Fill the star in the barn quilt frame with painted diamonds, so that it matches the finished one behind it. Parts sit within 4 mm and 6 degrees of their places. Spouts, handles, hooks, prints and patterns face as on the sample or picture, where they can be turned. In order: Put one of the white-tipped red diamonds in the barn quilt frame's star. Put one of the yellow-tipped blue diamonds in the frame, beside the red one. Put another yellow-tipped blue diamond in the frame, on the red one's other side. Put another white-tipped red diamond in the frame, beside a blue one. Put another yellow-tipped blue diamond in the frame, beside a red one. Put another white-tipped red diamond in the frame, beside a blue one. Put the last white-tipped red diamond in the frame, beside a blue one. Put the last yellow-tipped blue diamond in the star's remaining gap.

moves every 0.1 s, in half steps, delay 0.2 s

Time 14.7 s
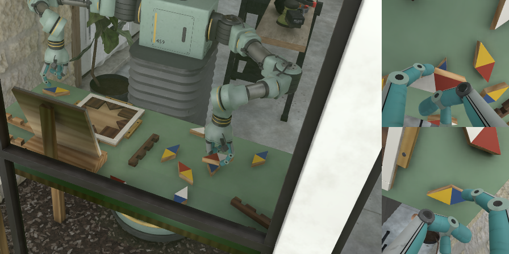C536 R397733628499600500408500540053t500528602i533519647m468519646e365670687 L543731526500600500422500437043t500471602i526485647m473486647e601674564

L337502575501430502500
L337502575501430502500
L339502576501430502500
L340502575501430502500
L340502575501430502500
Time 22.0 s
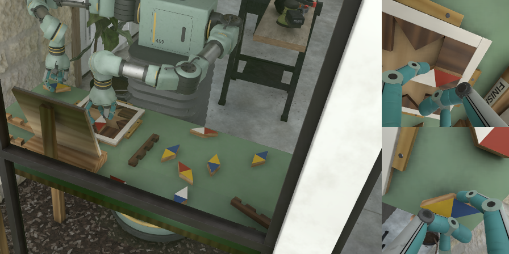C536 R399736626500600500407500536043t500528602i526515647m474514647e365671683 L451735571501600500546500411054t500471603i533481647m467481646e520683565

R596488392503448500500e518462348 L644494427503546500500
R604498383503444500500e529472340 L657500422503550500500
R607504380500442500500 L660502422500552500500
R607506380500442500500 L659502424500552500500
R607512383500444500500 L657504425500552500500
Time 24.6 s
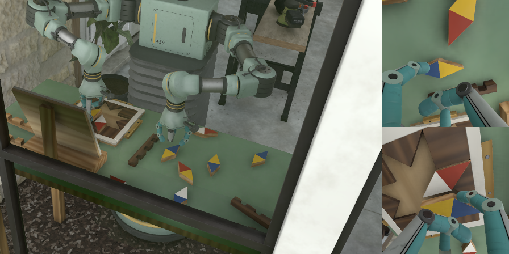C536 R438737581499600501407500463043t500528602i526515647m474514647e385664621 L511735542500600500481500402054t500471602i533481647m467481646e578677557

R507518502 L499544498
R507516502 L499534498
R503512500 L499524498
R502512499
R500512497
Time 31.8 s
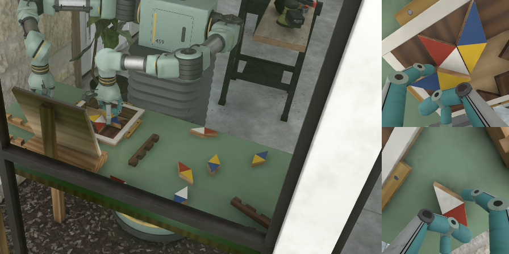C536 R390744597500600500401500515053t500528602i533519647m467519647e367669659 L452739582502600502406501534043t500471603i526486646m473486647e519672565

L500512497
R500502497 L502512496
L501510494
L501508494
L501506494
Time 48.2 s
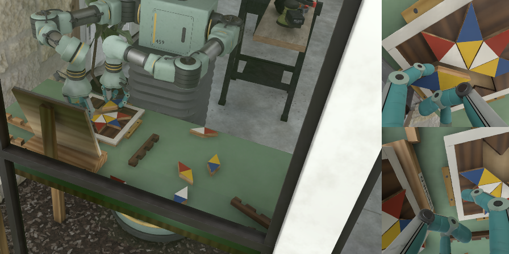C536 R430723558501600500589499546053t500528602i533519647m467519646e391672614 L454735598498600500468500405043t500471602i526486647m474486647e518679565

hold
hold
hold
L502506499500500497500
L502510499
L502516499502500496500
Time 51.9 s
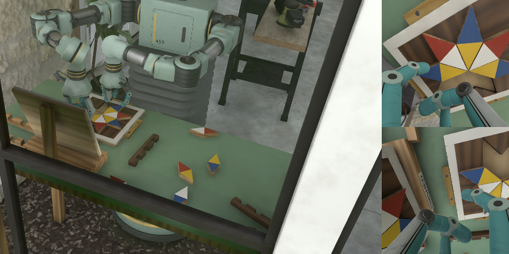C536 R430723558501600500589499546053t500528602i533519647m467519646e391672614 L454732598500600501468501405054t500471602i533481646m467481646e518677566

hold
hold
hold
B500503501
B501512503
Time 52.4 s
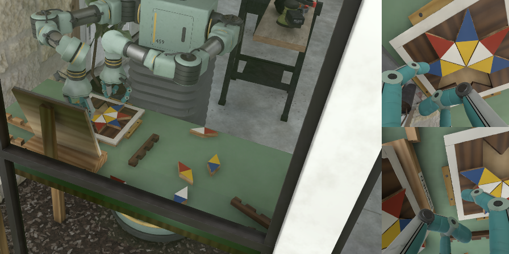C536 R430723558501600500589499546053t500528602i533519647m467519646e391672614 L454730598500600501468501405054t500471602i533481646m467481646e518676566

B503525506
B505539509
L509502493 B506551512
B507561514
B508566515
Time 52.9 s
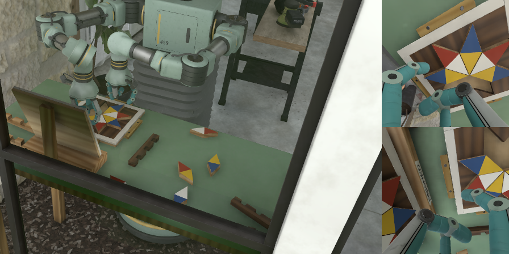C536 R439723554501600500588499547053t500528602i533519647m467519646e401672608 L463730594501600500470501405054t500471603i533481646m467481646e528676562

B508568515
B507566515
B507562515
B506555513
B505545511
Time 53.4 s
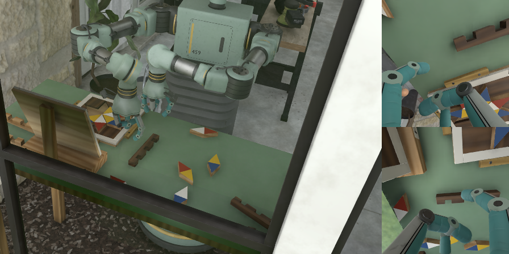C536 R476723537500600500586500551053t500528602i533519647m467519646e434672590 L498730578500600501475501403054t500471602i533481646m467481646e562676551

R498504497 B504533508
B503519505
hold
hold
hold
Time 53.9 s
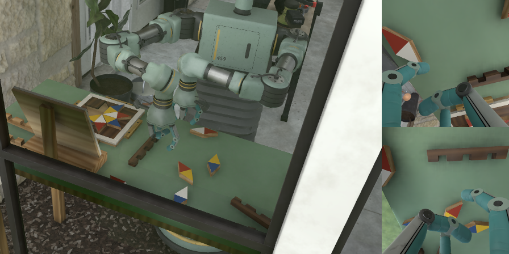C536 R501723528500600500584500554053t500528602i533519647m467519646e456672579 L521730569499600501478501402054t500471602i533481646m467481646e586676544

hold
hold
hold
hold
hold
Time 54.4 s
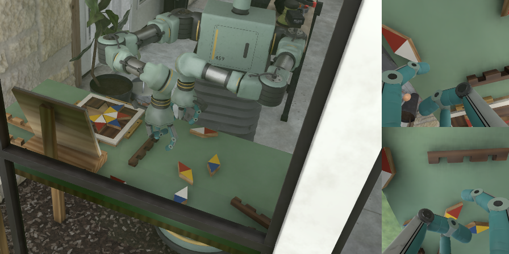C536 R500723528501600500584499554053t500528602i533519647m467519646e456672579 L520730570500600501478501402054t500471602i533481646m467481646e586676544

hold
hold
hold
hold
hold
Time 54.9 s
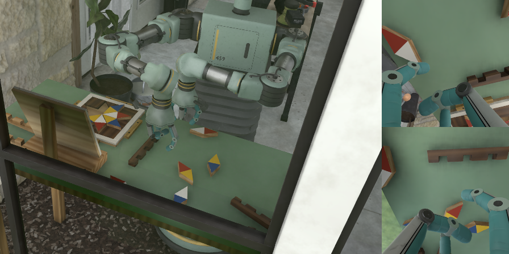C536 R500723528501600500584499554053t500528602i533519647m467519646e456672579 L520730570500600501478501402054t500471603i533481646m467481646e586676544

L500496497
L500488497
L508474497
L521464491
L553464484
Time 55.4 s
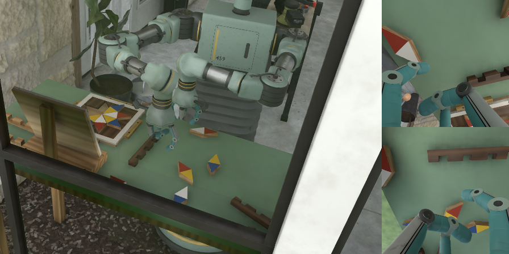C536 R500723528501600500584499554053t500528602i533519647m467519646e456672579 L520729570500600501478501402054t500471602i533481646m467481646e586675544

R503502498 L587472475
R507502502 L621486466
R514502512500502500500 L642494460
R532502538500504500500 L655500457500500500500
R552504566500508500500 L660502458
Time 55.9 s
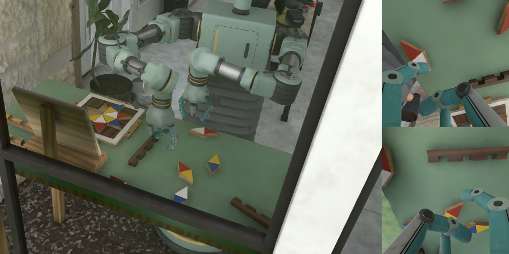C536 R500723529501600500584499554053t500528602i533519647m467519646e455672579 L534723566500600501478501402054t500471602i533481646m467481646e603671539

R573504596501510502500 L660504458e665500500
R589504613501514502500 L660504458
R598502624501514502500 L660504458
R600508627502514499500 L659504456
R599518629502514499500 L647504461
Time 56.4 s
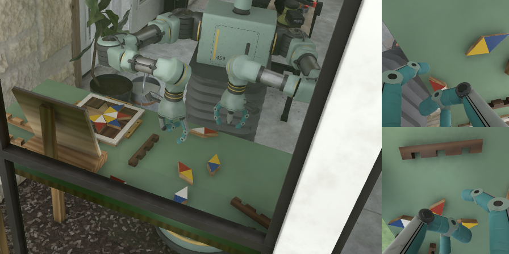C536 R513723545500600500587500549053t500528602i533519647m467519646e455675580 L566723557499600500478500402054t500471602i533481646m467481646e638671539

R597534627502514499500 L627502464499500498500
R590546618502514499500 L590502475
R578554602502512499500 L555502482
R555546574502510499500 L525502490
R533536545
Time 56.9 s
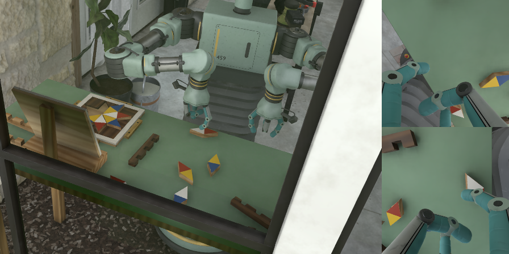C536 R533728571500600499592501540053t500528602i533519647m467519646e465685574 L593723551499600500478500402054t500471602i533481647m467481646e663669548

R515520522
hold
hold
hold
hold
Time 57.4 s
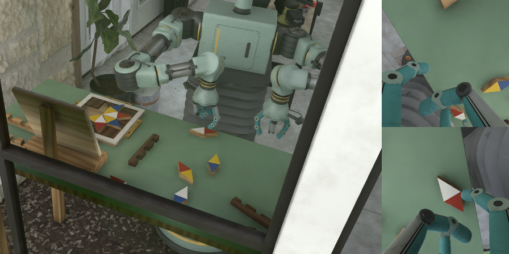C536 R539733579500600500593500537053t500528602i533519647m467519646e470690572 L595723550500600500478500402054t500471602i533481646m467481646e665669549

hold
hold
R498504497
R496504498 L494502499
hold
hold
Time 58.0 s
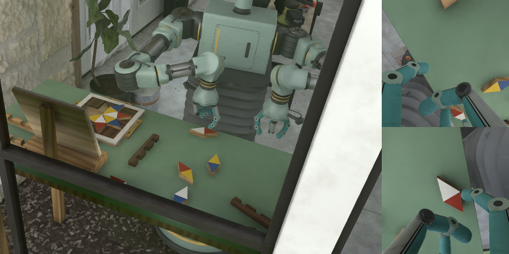C536 R539733579500600500593500537053t500528602i533519647m467519646e470690572 L595723550500600500478500402054t500471602i533481646m467481646e664669549

hold
R498502497 L498504497
hold
hold
R500514497
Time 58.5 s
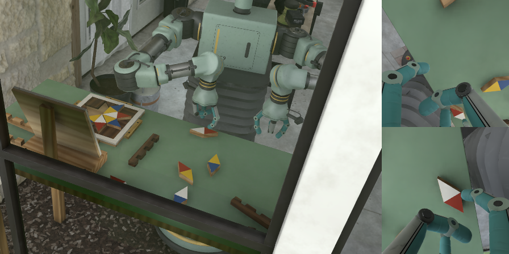C536 R539733579500600500593500537053t500528602i533519647m467519646e470690572 L595723550500600500478500402054t500471602i533481646m467481646e664669548

R502526499
R502542499
R502548499
R502550499
R500544497
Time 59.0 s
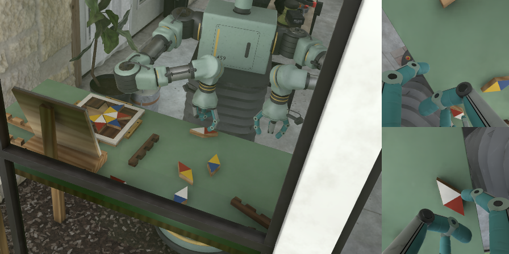C536 R539738579500600500593500537053t500528602i533519647m467519646e470694573 L595723550500600500478500402054t500471603i533481646m467481646e664669548

R500534497
R498522497
R499514498
hold
hold
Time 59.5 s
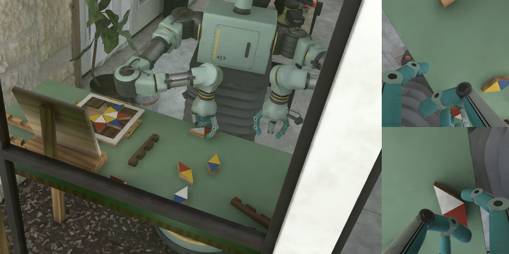C536 R539744579500600500593500537053t500528602i533519647m467519646e469698575 L595723550500600500478500402054t500471602i533481646m467481646e664669548

hold
hold
hold
Ri492495500m508495500
hold
Rm507496500
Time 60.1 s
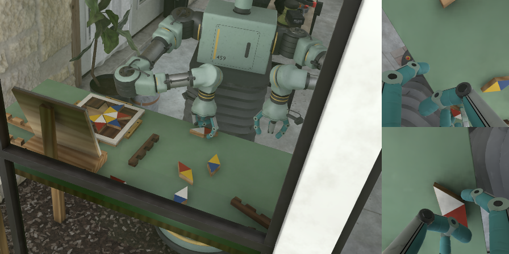C536 R539744579500600500593500537053t500528602i533519647m467519646e470698574 L595723550500600500478500402054t500471602i533481646m467481646e664669548

Ri496498499m504498500
Ri493498499m507498500
Ri491497498m509498499
Ri489497498m511498499
Ri487497497m513498497
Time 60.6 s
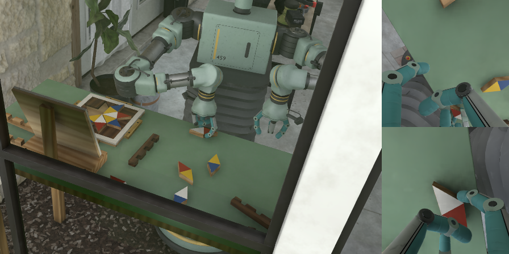C536 R539744579500600500593500537044t500528602i527514647m473514647e470698574 L595723550500600500478500402054t500471602i533481646m467481646e664669548

Ri485498496m514498496
Ri484499495m515499495
hold
hold
hold
hold
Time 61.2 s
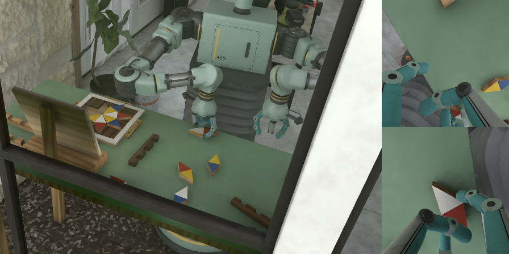C536 R539744579500600500593500537042t500528602i526514647m474514648e470698574 L595723550500600500478500402054t500471603i533481646m467481646e664669548

R499494498
R498480497
R492458496500496500500e503474488
R478442495501490502500
R443444492501472502500
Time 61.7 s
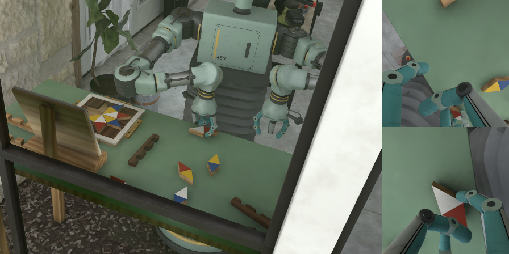C536 R539741579500600500593500537042t500528602i526514647m474514648e469696574 L595723550500600500478500402054t500471602i533481646m467481646e664669548

R405454489500454500500
R365474490502436499500
R341488495502424499500
R327498504502418499500
R325500513502414499500
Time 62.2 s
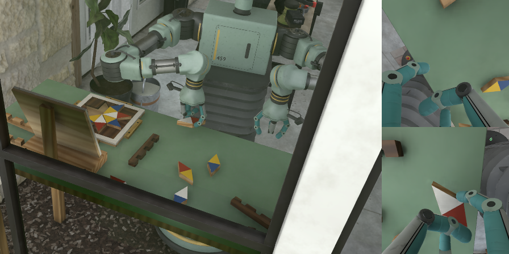C536 R520732578500600500577500564042t500528602i526514647m474514648e451684585 L595723550500600500478500402054t500471602i533481647m467481646e664669548

R325502523502414499500
R328502534502412499500 L500502497
R329502545502412499500
R332502555502412499500
R337506565502412499500
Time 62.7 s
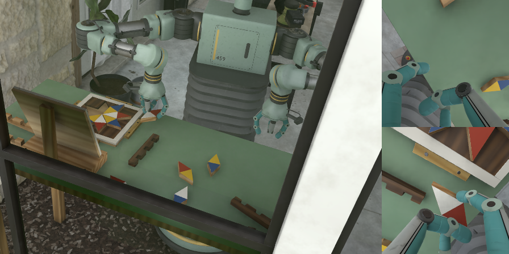C536 R484732583501600501526498596042t500528602i526514647m474514648e427675621 L595723550500600500478500402054t500471602i533481646m467481646e664669549

R343510572503414500500
R360514574501420502500
R379516570501430502500
R415514554501448502500
R448510534501466502500
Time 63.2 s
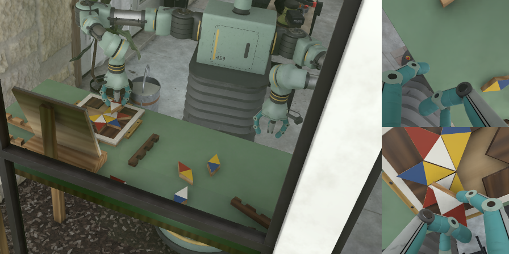C536 R456734596501600503474498597043t500528602i526514647m474514648e422672651 L595723550500600500478500402054t500471602i533481646m467481646e664669549

R476506514
hold
hold
hold
hold
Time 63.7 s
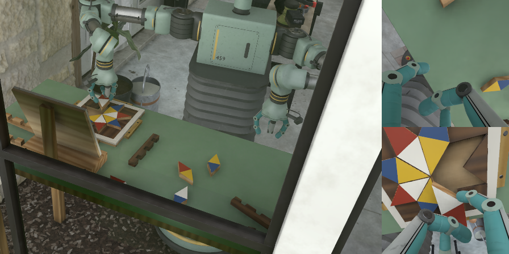C536 R446735602500600503456497590042t500528602i526514647m474514648e423672664 L595723550500600500478500402054t500471602i533481646m467481646e664669548

hold
hold
hold
R503502498
R505500496
hold
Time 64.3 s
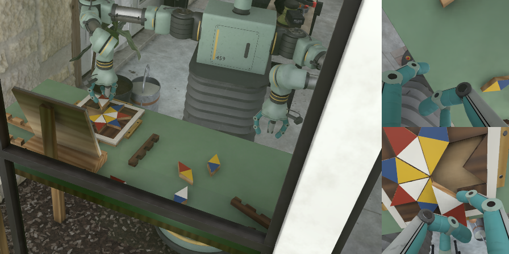C536 R446735602500600503456497590042t500528602i526514647m474514648e423672664 L595723550500600500478500402054t500471602i533481646m467481646e664669548

hold
hold
hold
hold
R500508497496500498500
R500516497492500499500
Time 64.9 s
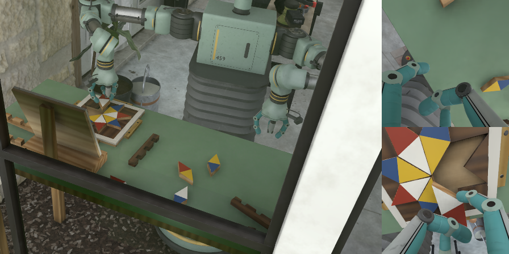C536 R447735602500600503456497590042t500528602i526514647m474514648e423672663 L595723550500600500478500402054t500471602i533481646m467481646e664669548

R500522497
R501522494
R501520492
R500516487
R500514490
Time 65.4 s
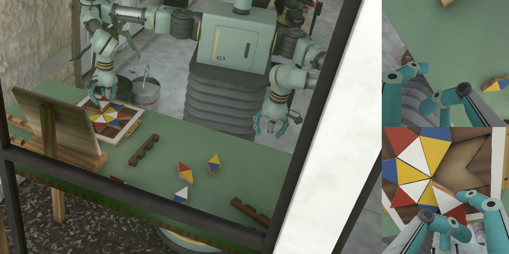C536 R447737602500600499456501590043t500528602i526514647m474514648e424672665 L595723550500600500478500402054t500471603i533481646m467481646e664669548

R501512494
R500512497
R502512499
R502510499
R502508499
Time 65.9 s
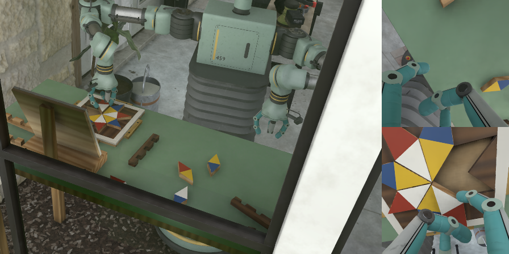C536 R447740601500600499456501590042t500528602i526514647m474514648e423672664 L595723550500600500478500402054t500471602i533481646m467481646e664669548

R500506500
hold
R500504500
hold
hold
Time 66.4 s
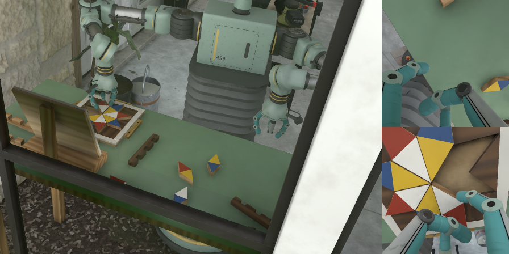C536 R447741601500600499456501590042t500528602i526514647m474514648e423672664 L595723550500600500478500402054t500471602i533481646m467481646e664669548

hold
hold
hold
Ri510506500m492505500
Rm489506500
Ri511506500m489506500
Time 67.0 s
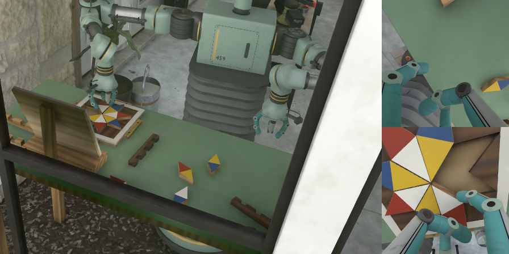C536 R447741601500600499456501590043t500528602i526514647m474514648e423672664 L595723550500600500478500402054t500471602i533481646m467481646e664669548

Ri506503500
Ri500499500m498501500
Ri497498500m503498500
Ri496498500m505497500
Rm510495500
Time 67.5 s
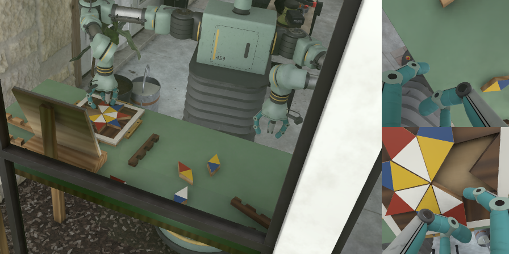C536 R447741601500600499456501590058t500528602i536520647m463520647e423672664 L595723550500600500478500402054t500471603i533481646m467481646e664669548

Rm511494500
hold
Rm501499500
Rm494503500
Rm489506500
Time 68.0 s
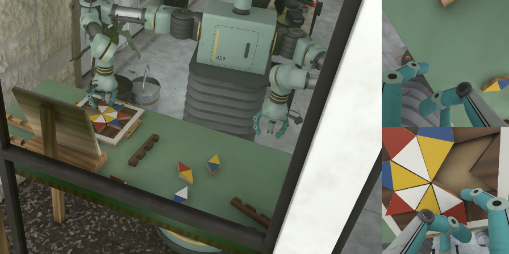C536 R447741601500600499456501590047t500528602i533518647m475514648e423672664 L595723550500600500478500402054t500471602i533481646m467481646e664669548

Rm491505500
R502498499m492505500
R502490499m496502500
R503476495500502500500m501500500
R504460489500508500500m504498500
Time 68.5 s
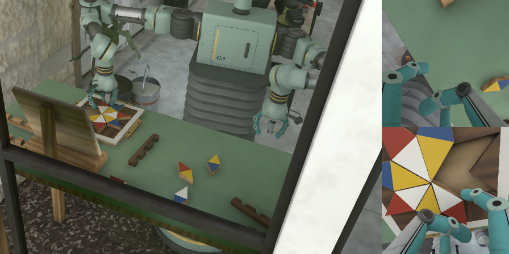C536 R447741601500600499456501590055t500528602i533518647m465519648e423672664 L595723550500600500478500402054t500471602i533481646m467481646e664669548

R512454473500526500500m504498499
R522458450500550500500
R533472423500578500500i500501499
R542486401502600499500
R546496387502614499500e499500389
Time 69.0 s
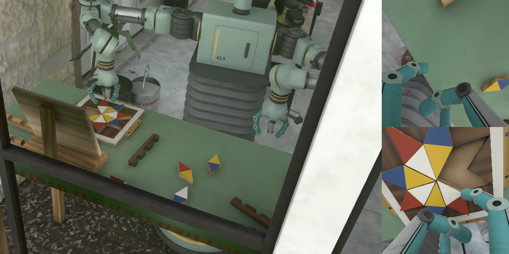C536 R449733597500600499472501596053t500528602i533518647m467518647e423672657 L595723550500600500478500402054t500471602i533481646m467481646e664669548

R547502382502620499500m500501500e505502384
R544502381500622500500e514500385
R544502381500622500500
R541500381500622500500
R539500378500624500500
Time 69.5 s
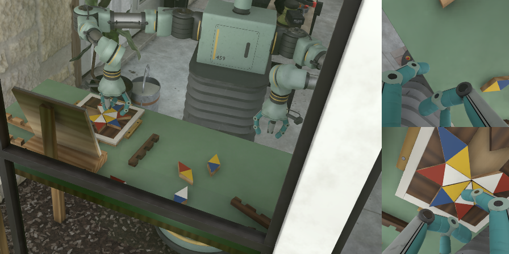C536 R457732575500600500549500587053t500528602i533519646m468519647e424673631 L595723550500600500478500402054t500471602i533481646m467481646e664669548

R535502376500624500500
R532504376500624500500
R529502375500622500500
R526504375500622500500
R524502375500622500500
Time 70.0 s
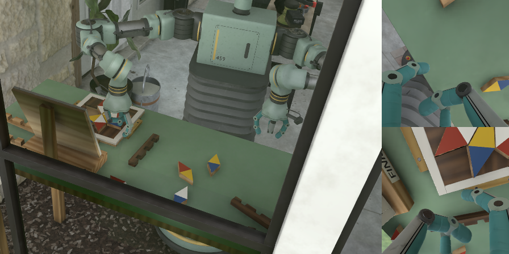C536 R465732550500600500598500519053t500528602i533519646m468519647e433677607 L595723550500600500478500402054t500471602i533481646m467481646e664669548

R521502374500622500500
R518504374498622501500
R517504372498622501500
R513506378498616501500
R511508387500606500500
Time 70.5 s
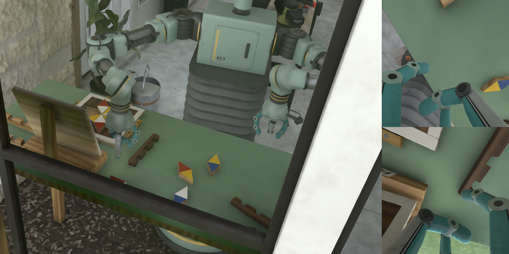C536 R469732525500600501578500438053t500528602i533519646m468519647e449680586 L595723550500600500478500402054t500471602i533481646m467481646e664669548

R507508408498586501500
R503506436498558501500
R499504463498532501500
hold
hold
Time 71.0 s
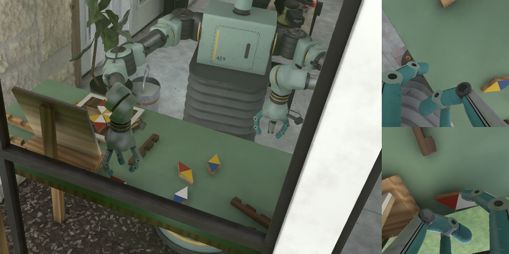C536 R471733506500600500526500403053t500528602i533519646m468519647e465680573 L595723550500600500478500402054t500471603i533481646m467481646e664669548

hold
R498504494500500500500
hold
R499506493
R498516491500502500500
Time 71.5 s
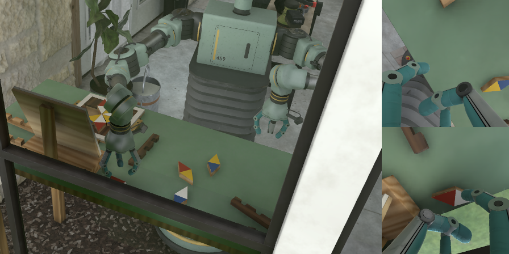C536 R471733506500600500522500403053t500528602i533519646m468519647e466680573 L595723550500600500478500402054t500471602i533481646m467481646e664669549

R500528490
R500542490
R500550490500502500500
R498550491
R497546492
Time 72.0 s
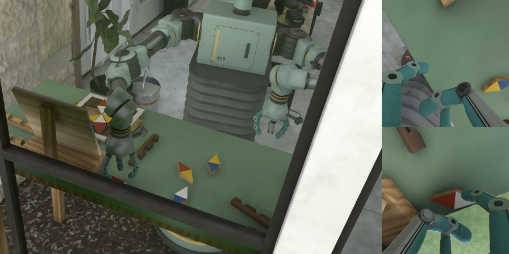C536 R471738505500600500521500402053t500528602i533519646m468519647e467683572 L595723550500600500478500402054t500471602i533481646m467481646e664669549

R497534492
R498526494
hold
hold
hold
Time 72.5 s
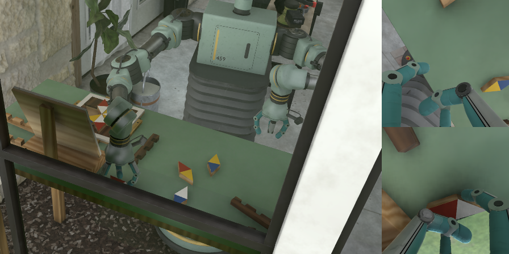C536 R471744505500600500521500402053t500528602i533519646m468519647e468687572 L595723550500600500478500402054t500471602i533481646m467481646e664669549

hold
hold
hold
R497504492
hold
R497506492
